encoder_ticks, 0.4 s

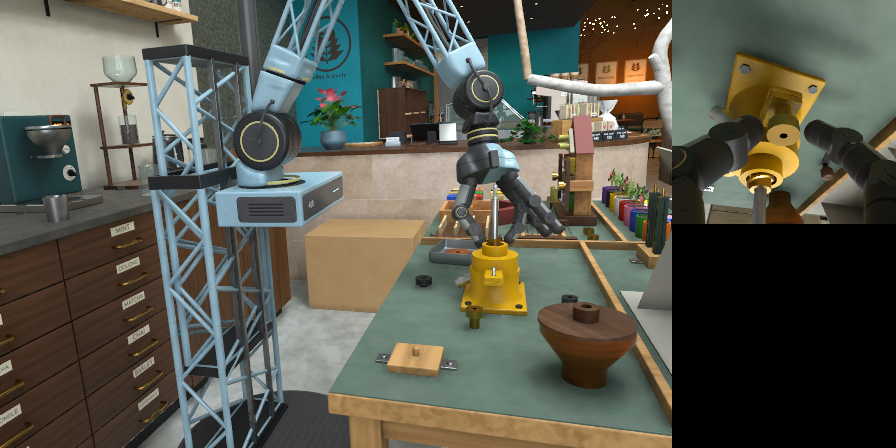R joints -6 21 -12 130 -31 23 7, 569 -123 106, 12 -29 -95, 96 26 4, 33, tips 0 -29 176, 30 109 170, 0 27 178, -30 109 170. Torso joints 480. Camera 544 -1109 349, -28 94 -21, 96 27 -6
1985,2290,1909,3530,1699,2311,2131,33,0,-29,176,30,109,170,0,27,178,-30,109,170,480

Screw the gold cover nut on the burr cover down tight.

2120,2255,2013,3582,1636,2199,1834,34,0,-29,176,30,120,161,0,27,178,-30,123,159,480
